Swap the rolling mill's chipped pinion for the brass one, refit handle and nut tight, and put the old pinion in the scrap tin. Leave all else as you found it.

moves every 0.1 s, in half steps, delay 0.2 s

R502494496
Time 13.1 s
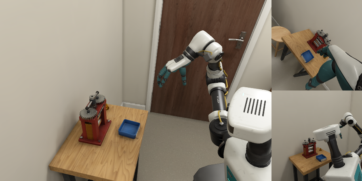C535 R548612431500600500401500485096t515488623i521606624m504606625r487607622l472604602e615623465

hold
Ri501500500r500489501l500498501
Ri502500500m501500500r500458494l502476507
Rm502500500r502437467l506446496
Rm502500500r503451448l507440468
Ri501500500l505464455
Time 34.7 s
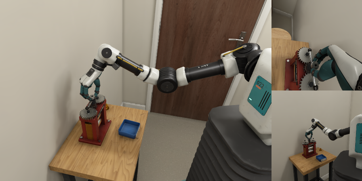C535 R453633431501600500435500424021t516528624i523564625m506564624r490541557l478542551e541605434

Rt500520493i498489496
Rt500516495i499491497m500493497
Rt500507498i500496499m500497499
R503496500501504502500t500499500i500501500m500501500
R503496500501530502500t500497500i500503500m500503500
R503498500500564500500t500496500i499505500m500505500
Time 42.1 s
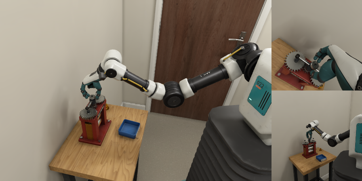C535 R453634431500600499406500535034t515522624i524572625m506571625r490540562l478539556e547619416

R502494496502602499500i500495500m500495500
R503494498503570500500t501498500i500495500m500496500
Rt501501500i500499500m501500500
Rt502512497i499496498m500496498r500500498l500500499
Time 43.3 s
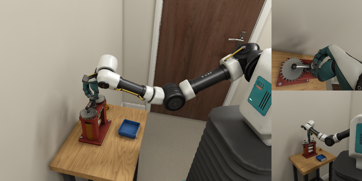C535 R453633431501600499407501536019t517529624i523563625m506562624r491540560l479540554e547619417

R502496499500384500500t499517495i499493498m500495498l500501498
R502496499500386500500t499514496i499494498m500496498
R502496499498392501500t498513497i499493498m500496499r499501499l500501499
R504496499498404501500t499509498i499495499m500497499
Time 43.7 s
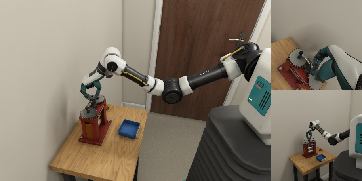C535 R453633431501600501410501457020t517528624i524564625m506562624r491541557l479540552e546615431

R504496499498442501500t500503500i500499500m500499500r500500501
R503496500498486501500t500499500i500501500m500501500r501499501l500499501
R503496500500536500500t500497500i500503500m500503500
R504496499500572500500t500495499i500505500m500505500
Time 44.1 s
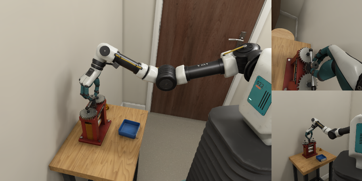C535 R453633431500600500435500424022t517527624i524565625m506564625r491541557l478541552e541605434

R505496496500594500500t499495500i500506500m500506500r499500503l500500503
R502496496501606502500t499497500i500504500r499499504l500499503
R502496496501612502500i500501500r499500506
R502496496500612500500t499500500m500501501l501498503
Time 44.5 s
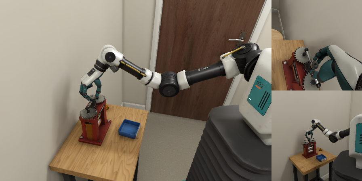C535 R453633431501600500406501466033t516523624i524571625m506569625r490540559l478540554e547618429

R500496497500614500500r500501503
R500496497502614499500t499501500i500499500r500500503l501500504
R502496496502610499500t500504500i500495500m500495500r500500502
R502496496503604500500t500504500
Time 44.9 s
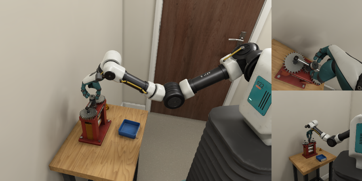C535 R453633431500600499416501554034t515522624i524571625m506571626r490540565l479538558e547618414

R503494498503586500500t500504500i500495500m500494500
R503494498502548499500t500501500i499500500m500499500
Rt501511498i499496499m500495498r500500498l500501499
R502496499500500500500t502524492i498489497m499490495r500500497l500500498
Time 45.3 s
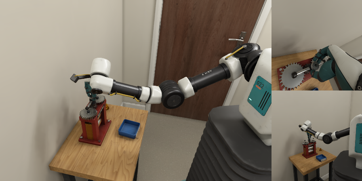C535 R453633431500600500460500592026t515525624i524566625m506565626r490540566l479539560e541607407

R502496499500482500500t504535485i498484494m499485492r500500497l501500497
R502496499500448500500t503530488i499488495m500488494r500500497l501500497
R501494502500418500500t503530488i499486495m500487495r500500497
R501494502500398500500t503529489r500500497l500500498
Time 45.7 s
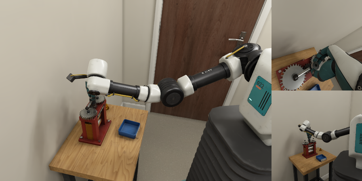C535 R453633430500600500453500588019t515529623i523563624m505562624r490540563l479539557e543611408

R501494502501388502500t503527490i498488497m499488496r500500497l500500498
R501496502500384503500t502524492i498490497m500490496l500501498
R501496502498382501500t501521493i498491497m500492497r500501497l500501498
R502496499500382500500t500517495i498493498m500494498l500501498
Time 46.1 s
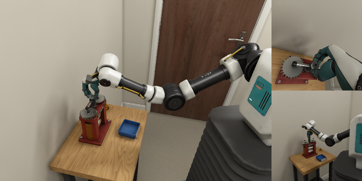C535 R453633431501600500406501535019t516529624i524563625m506562624r490540560l479539554e548620419

R502496499501384502500t499515496i498494498m500495498r500501498
R503496500500390503500t499513496m500495498r500501499l500501499
R503496500498396501500m500496498r500501499l500501499
R503494500498426501500t499514496m500494498r500501499l500501499
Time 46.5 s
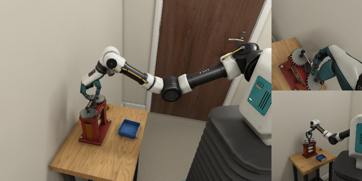C535 R453633431501600501415501447020t516528624i523564625m506563625r490541557l478541552e545613432

R503494500498464501500t499518495i499490498m500492497r499501499
Rt499521493i499489497m500490496r499501499
Rt499520493
Rt499518494m500491497
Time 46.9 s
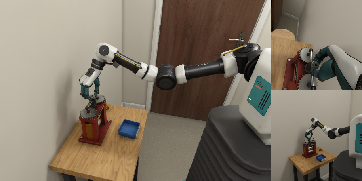C535 R453633431501600500437500422020t516529624i523564625m506563625r490542556l478542551e541604434

Rt500512497i499493498m500494498
R503496500t500503500i500498500m500498500
R503496500500512500500t500499500i500502500m500501500
R503498500500546500500t500497500i500504500m500503500
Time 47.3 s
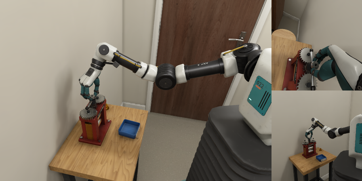C535 R453633431500600500437500422021t516528624i524565625m507564625r490542556l478542551e541604434

R503498498501576502500t500495500i499505500m500506500r500499501l500500501
R505496496501594502500t500495500i499505500m500506500r500499504l500499504
R504494495500604500500t499497500i500503500l500499503
R502496496500612500500i500501500r500499507l501498505
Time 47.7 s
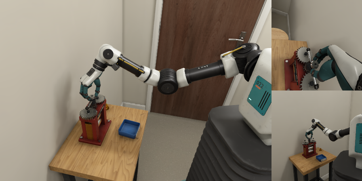C535 R453633431500600500413500451030t516525624i524570625m507569625r490542557l478542551e546616431

R501498494500614500500l500500503
R502498496502614499500r500499505l500500502
R500496497502614499500t500502500i500497500m500498500l501499503
R500496497502610499500t500504500i500495500m500495500
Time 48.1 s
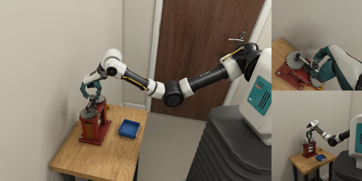C535 R453633431500600499408501538034t515522624i524572625m507571625r490540565l478540557e548620417

R502496496502604499500t500504500i500495500
R503494498503582500500t500501500i500495500m500495500
R503494498503542500500t501503499i500498499m500499499
Rt502515497i499494498m499495498r500501498l500501499
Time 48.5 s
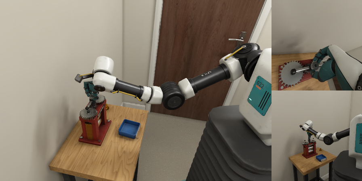C535 R453633431500600500456500590026t514525624i524566626m507566625r490540566l479539559e542608407

Rt503527491i498489496m499490495r500500497l501500497
R502496499500480500500t504537484i498484494m499485493l501500497
R501496502500444500500t504534485m499487494r500500497l501500497
R501496502500414500500t504533486i498483494m500486494r500500497
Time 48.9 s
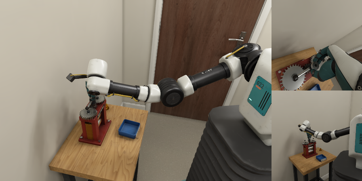C535 R453633431500600500459500591020t515529624i523563624m506563624r490540564l479539557e542608407

R501496502500396500500t504531488i498485495m500487495r500500497l500500498
R501496502500388500500t503527490i498486496m500489496r500500497l500500498
R501496502500384500500t502524492i498488497m499491497l500501498
R501496502501382502500t501521493i498491497m500493497r500501497l500501498
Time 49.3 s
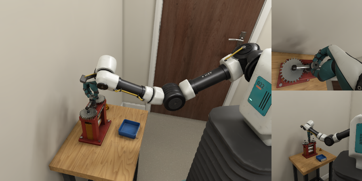C535 R453633431501600500410501543019t515529624i524563625m506563624r490540560l479539554e547619416

R503496500501382502500t501517495i498493497m500495498l500501498
R503496500498384501500t500514496i498494498m500496499r500501498
R502496499498390501500t500512497m500496499r500501499l500501499
R503496500498398501500
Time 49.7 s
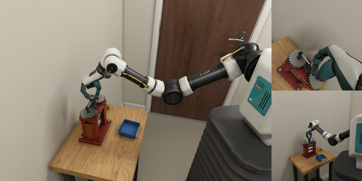C535 R453633431501600501404501472020t516529624i524564625m506563624r490541557l478541552e546616430

R503496500498430501500t500505499i500497499m500498499
Rt500499500i500501500m500501500r500499500l500499501
R503496500500522500500t500497500i500503500m500503500
R503496500500564500500t499496500i500504500m500504500
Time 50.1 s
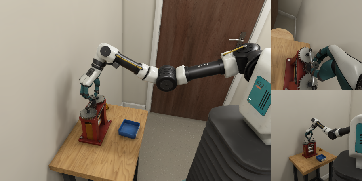C535 R453633431500600500436500424021t516528624i524565625m506564624r490541557l478541551e541605434

R503496498501588502500t499495500i500505500m500505500r500499502l501499502
R504496495501602502500i500505500r500501505l501499504
R504496495500610500500i500502500m500503501r500500505l501499503
R502496496500614500500r500499503
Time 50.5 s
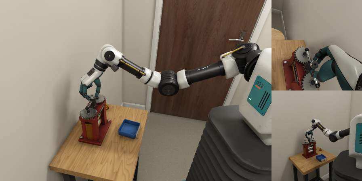C535 R453633431500600500405500470033t515523624i524571625m506570624r490540559l478540554e547617430

R500496497501612502500r500499503l500500502
R502496496502614499500l500500502
R502496496502612499500t500504500i500496500m500495500r500501503l500500504
R500494497502606499500
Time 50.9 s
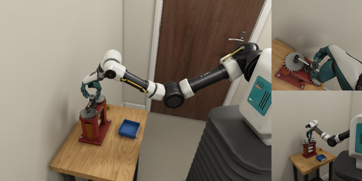C535 R453633431500600499413501549034t515522624i524572625m506571625r490539564l478539557e547619415

R502496496502594499500t500504500i500496500m500495500
R502494496503558500500t500499500i500496500m500496500
Ri500496500
Rt501504499i499499500m500499499
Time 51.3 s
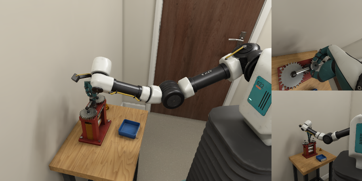C535 R453633431500600500459500591026t515525624i524567625m506565625r490540566l478539560e541607407

R503496498500492500500t502520495i498493498m500492496r500500498l500500498
R503496498500460500500t503533488i498487495m499486493r500500497l501500497
R502496499500426500500t504537485i498484494m499483492
R503496500500402500500t503533486i498485495r500500497l501501497
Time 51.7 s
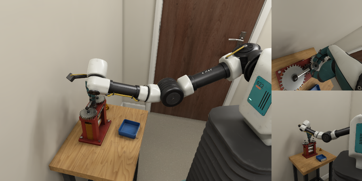C535 R453633431500600500456500590021t516527624i523564625m506563624r490540564l478539559e542610408

R501496502500392500500t503532487i498486495m500484493r500500497
R501496502500386500500t502529489i498487496m500486495l500500498
R501496502500384500500t501525491i499490497m500489496r499500497l500500498
R503496500500384500500t500521493i499492497m500491496l500500498
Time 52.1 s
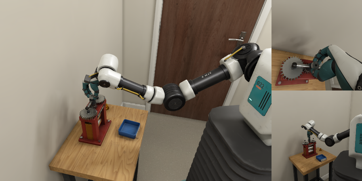C535 R453633431500600500408500540019t517528624i523563625m505562624r491540561l479540555e548620418

R503496500498386501500t499517495i499493498m500493497r500501497l500501498
R503496500498388501500t498514496i499494498m500494497l500501498
R503496500498396501500t498513497
R503496500498418501500t498512497r499501499l500501499
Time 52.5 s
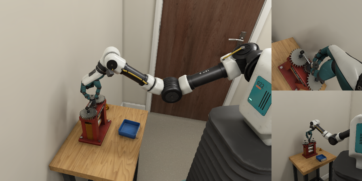C535 R453633431500600500408501460020t517528624i524564625m505563625r490541558l479541553e545614432

R503496500498454501500t499516495i499492498m500492497l500501499
Rt499517495r500502499
Rt499520494i498490498m500490497
R503496500i498490497m500489496
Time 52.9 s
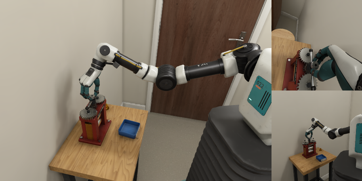C535 R453633431500600500437500422020t516528624i524564625m505563624r490542556l478542551e541605434

Rt499516496i499491498m500491497
Rt500506499i500497499m500497499
R502496499500506500500t500499500i500501500m500501500
R502496499502534499500t500497500i500503500m500503500
R502496499502568499500t500495500i500505500m500505500
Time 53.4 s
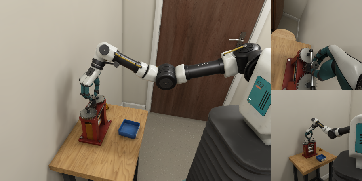C535 R453633431500600500437500422021t516528624i524565625m506563625r490543556l478542551e541605435

R503496498500590500500
R504496495500602500500t500498500m500504500r500499501l500500501
R504496495500610500500m500503500r500499502l500499501
R502496496501614502500t499499500i499501500r500498506l501498505
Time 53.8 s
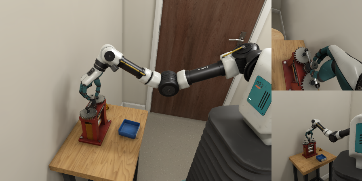C535 R453633431500600500407500463031t516523624i524570625m506568625r490543556l478542551e547617429

R500496497501614502500r500499504l500499503
R503496498502614499500m501501500l501499505
R503496498502610499500t500505500i500495500m501495500r500499505l501499505
R502496496502604499500
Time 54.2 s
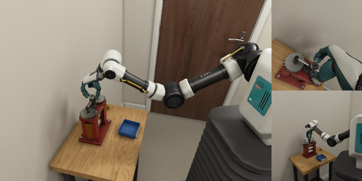C535 R453633431500600499409500542033t515522624i524571625m506571625r490541561l478540555e547618414

R502496496502592499500t500505500i500495500m500495500
R503494498502556499500t500504499i500499499m500499499
Rt502515496i499494498m499494497r499501498l500500498
Rt503526491i499489496m499489495r500500497
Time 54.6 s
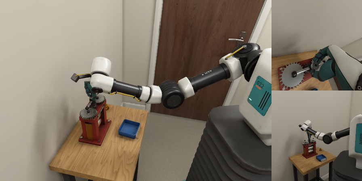C535 R453633431500600499457500590025t514526625i524565625m507566625r491540566l479539560e541607407

R502496499500488500500t504532487i498486495m499487494r500500497l501500497
R500496500500454500500t504532487r500500497
R500494500500422500500t504532487i498485495m500487495r500500497l501500497
R501494502500400500500t504530488i498486496m500488496r500500497
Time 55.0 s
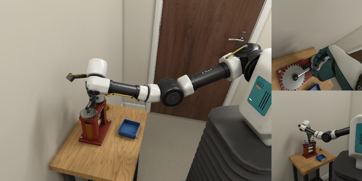C535 R453633430500600500455501589020t514529624i523564624m505563624r490540562l479539557e542610408

R501494502501390502500t503528489i498487496m500489496r500500497l500500498
R500496500500384503500t502525491i498489497m500491497r500501497l500500498
R500496500498384501500t499522493i499490497m500494498l500500498
R502494499500382500500t499520494i499491497m501495498l500501498
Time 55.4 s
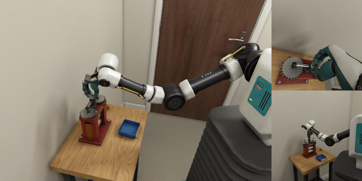C535 R453633431501600500408501539019t517529624i523564625m505562624r491540559l479539554e548620418

R502496499501382502500t498518495i499492498r499501499
R502496499498388501500t498516495m500496498l500501499
R502496499498394501500t498515495i498493498r499501499l500501499
R502494499498418501500t499507498i499496499m500498499
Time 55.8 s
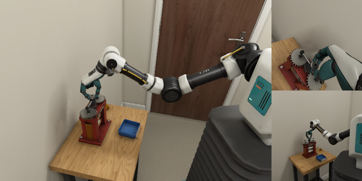C535 R453633431501600501413501451020t516529624i524564625m506563624r490541557l479540552e545614432

R502494499498460501500t500499500i500499500m500499500r501500500l500499500
R502496499500508503500t500498500i501502500m500502500r501499501
R504496499500552503500t500496500i500504500m500504500
R506496498500580500500t500495500i500506500m500506500r500499502l501500502
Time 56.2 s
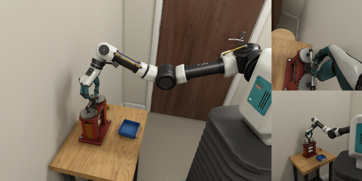C535 R453633431501600500435501424023t516527624i524565625m506564624r490541556l478540551e541606434

R503494498500598500500t499496500m500505501r500498503l501500503
R502496496500608500500t499498500i500502500r499500505l500501504
R501498494501612502500t499500500m500502501r499500504l500499505
R502496496501614502500
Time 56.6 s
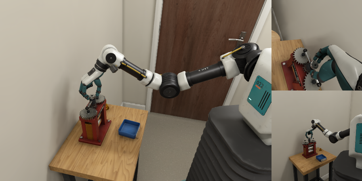C535 R453633431501600500401501484034t516522624i524571625m506570625r490539560l479540555e547618427

R502496496502614499500r500500502l501499503
R500496497502612499500t500505500i499495500m500495500r500500503
R500496497502608499500
R503496498502602499500t500504500i500495500m500495500l500500501
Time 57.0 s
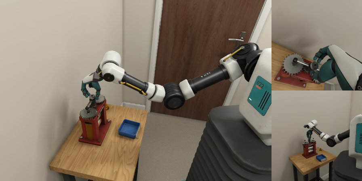C535 R453633431500600499415501552034t515522624i524571625m506571625r490540564l479539559e546617413

R503494498503570500500t500501500i501500500m500499500
R502494499503530500500t501511498i500496499m500496498r500501499l500500499
Rt502524493i498490497m500490496r500500497l501500497
R504496499500498500500t504534486i497485495m499485493r500500497
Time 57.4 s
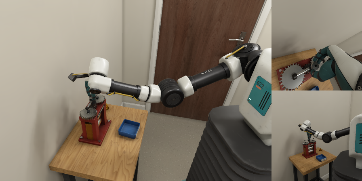C535 R453632431500600500460500591026t515525624i524566625m506566625r490540566l479539560e541607407

R503496500500470500500t504528489i498490496m499489495r500500497l501501497
R501496502499434498500i499488496m500487495r500500497
R501496502500408500500t502526491m501488496r500500497l500500498
R501496502500392500500t501524491i499489497m500489496r500500497l500500498
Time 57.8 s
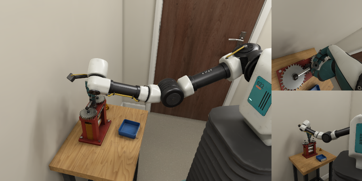C535 R453633430500600500448500586019t515529624i523563624m505563624r490540562l479539556e543612409

R500496500500386500500t500522493i498491498m499491497l500500498
R500496500500384500500t500519494i498492498m500492497r500501498l500501498
R503496500501384502500t499517495i499494498m500494498r500501498l500501498
R503496500500382503500t499515496m500495498
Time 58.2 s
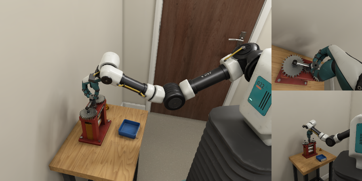C535 R453633431501600500401501517019t516528624i523563625m506562624r490540558l479540553e547619420

R503496500498386501500t498513496i499495498m500496498r500501499l500501499
R503496500498392501500t498512497i499495499l500501499
R503496500498406501500t498513496m500495498r499501499
R503494500498442501500t499517495i499492498m500492497r499501499
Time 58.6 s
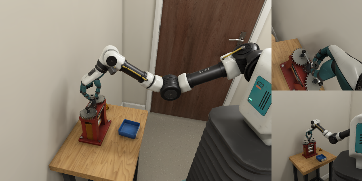C535 R453633431501600500414501449020t516528624i524564625m506563624r490541557l478541552e544611433

Rt499518494i499491497r500502499
Ri499490497m500491497
Rr500501500
Rt499517495i498492498
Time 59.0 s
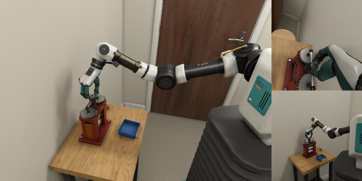C535 R453632431501600500436500423020t516529624i524564625m506563624r490543556l478542551e541605434

R503496500t499508498i499496499m500496499
R503498500t500499500i500500499m500500499
R503498500501522502500t500498500i500502500m500502500
R503498500500558500500t500496500i500504500m500504500
R503498498500584500500t500495500i500505500m500506500r500498502l500499502
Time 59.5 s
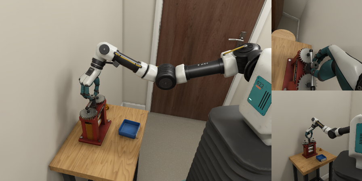C535 R453632431500600500435500424022t516527624i525565625m507565625r490543556l478542551e542606434

R503496498500600500500i499505500r500499503l500499503
R504496495500608500500t500498500i499503500r500498507l501497504
R501496494502612499500r500500505l501499505
R501496494502614499500r500500502
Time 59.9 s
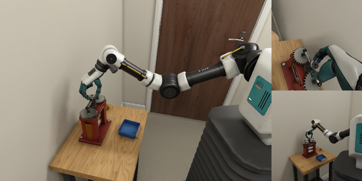C535 R453633431500600499401500486033t515523624i524571625m507571625r490541560l478540554e548619427

R502496496503614500500r500500502l500501503
R502496496503612500500t500504500i500497500m500496500r500499504l500500503
R502496496502608499500
R502496496502600499500i500496500m500496500
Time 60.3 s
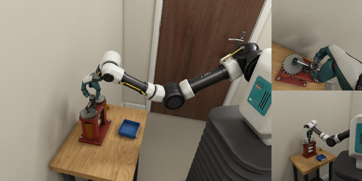C535 R453633431500600499416500554034t515523624i524571625m507571625r490541563l478540558e546617412

R503494498503566500500t500499500i500497500m500496500
R502494499i500497500
Ri500497500
R503496498499496498500t500503500i500501500
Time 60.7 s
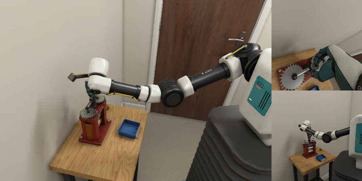C535 R453633431500600500460500592027t515524624i523567625m507565625r490540566l478539560e541607407

R503496498499466498500t501514497i499496499m499495498r500500498l501500498
R503496498500432500500t502527491i499489496m499489495r500500497
R503496500500406500500t504537484i498483494m499483492r500500497l501500497
R503496500500394500500t503534486r500500497
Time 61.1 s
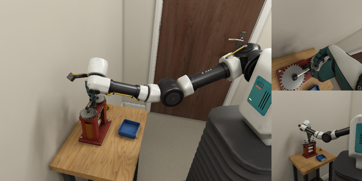C535 R453633431501600500440501580020t516528624i523564624m506563624r490540565l479539559e544612409

R501496502501386502500r500500497l501500497
R501496502500386503500t502531488i498486496m499485494r500500497
R503496500498384501500t501527489i498488496m500488495r500500497l500500498
R503496500500384500500t500523492i498490497m500489496r500500497l500500498
